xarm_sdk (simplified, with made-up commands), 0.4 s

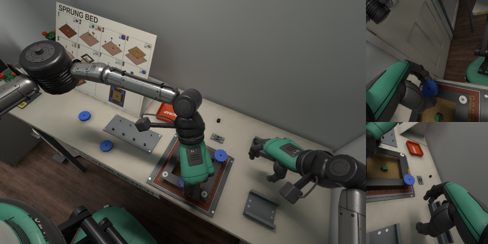R 561 -266 107, 0 0 -100, 44 90 0, 54, tips 15 12 124, 24 81 125, 6 81 125, -10 40 66, -21 40 60. L 398 -131 92, -1 1 -100, 59 81 1, 35, tips 16 -21 124, 24 -71 126, 7 -71 125, -10 -43 56, -22 -42 51. Base. Camera 257 -211 603, 45 34 -83, 65 -76 4
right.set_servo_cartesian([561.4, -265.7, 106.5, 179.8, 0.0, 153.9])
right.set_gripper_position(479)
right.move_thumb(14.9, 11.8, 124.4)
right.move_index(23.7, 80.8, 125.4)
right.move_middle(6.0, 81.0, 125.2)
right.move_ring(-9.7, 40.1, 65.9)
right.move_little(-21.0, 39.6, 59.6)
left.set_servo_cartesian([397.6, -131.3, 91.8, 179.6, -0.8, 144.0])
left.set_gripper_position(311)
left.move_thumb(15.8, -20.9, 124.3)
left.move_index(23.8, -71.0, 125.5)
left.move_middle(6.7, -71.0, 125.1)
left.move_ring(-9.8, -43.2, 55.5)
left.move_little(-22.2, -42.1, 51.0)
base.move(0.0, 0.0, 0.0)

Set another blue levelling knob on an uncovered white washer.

right.set_servo_cartesian([561.1, -265.5, 106.7, 179.8, 0.0, 153.9])
right.set_gripper_position(482)
right.move_thumb(15.0, 11.2, 124.3)
right.move_index(23.7, 81.0, 125.5)
right.move_middle(5.9, 80.7, 125.2)
right.move_ring(-9.8, 40.0, 65.8)
right.move_little(-21.5, 39.7, 58.9)
left.set_servo_cartesian([413.7, -185.8, 71.5, 179.3, -0.4, 144.0])
left.set_gripper_position(178)
left.move_thumb(17.1, -35.9, 121.2)
left.move_index(22.8, -63.6, 123.4)
left.move_middle(5.6, -63.8, 122.3)
left.move_ring(-9.9, -43.4, 55.3)
left.move_little(-21.6, -41.2, 50.7)
base.move(0.0, -0.1, 0.0)
